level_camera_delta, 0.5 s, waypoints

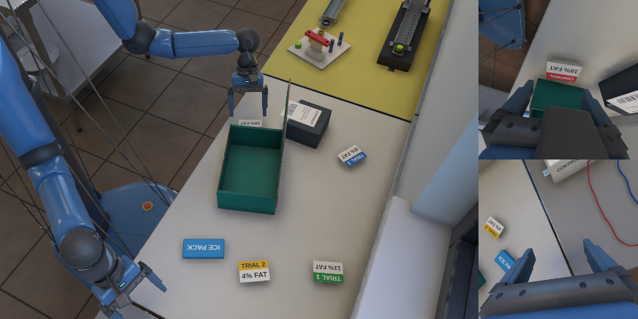R -213 931 283, 38 90 -20, -64 11 -76, 94. L 28 980 908, 2 90 -43, 100 -3 -1, 94. Base. Camera 1900, 0 81 59, 100 0 0

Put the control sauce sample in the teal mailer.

R499500500 L509505502500499503500 B500500500
